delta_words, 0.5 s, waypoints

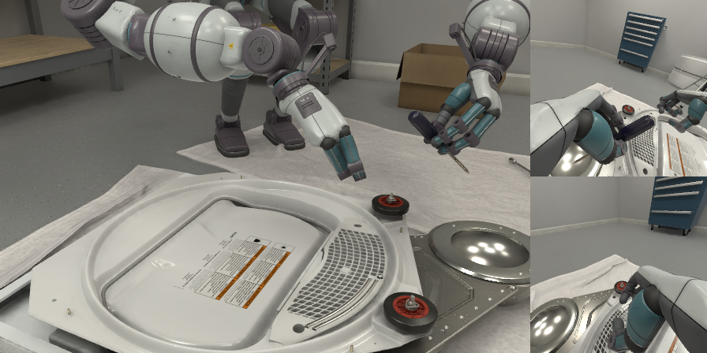R 155 336 770, 51 85 11, 11 6 -99, 18, tips 24 31 134, 26 85 136, 8 55 93. L 332 315 873, -69 70 -16, -24 -1 97, 15, tips 22 -39 153, 34 -74 155, 9 -75 154. Camera 600, 0 41 91, 100 0 0

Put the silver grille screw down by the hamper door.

R right 18 down 51 near 44 cw 11 tipleft 15 close 7t500504498i501488497m500500497 L down 1 away 1 tipaway 0 close 14t504481494i498511496m499507497
